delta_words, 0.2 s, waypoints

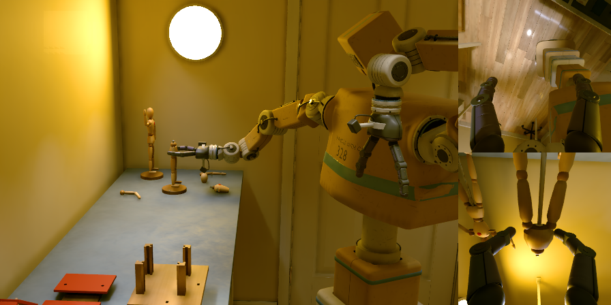R -221 494 2022, -100 -2 6, -6 -1 -100, 64, tips 0 -40 146, 0 40 146. L 327 324 1073, 0 100 0, -38 0 93, 126, tips 0 75 146, 0 -74 147. Base. Camera 660, 0 24 97, 100 -1 0

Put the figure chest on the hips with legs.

R right 5 up 3 tipright 1 close 1t500500500i500499500 L right 0
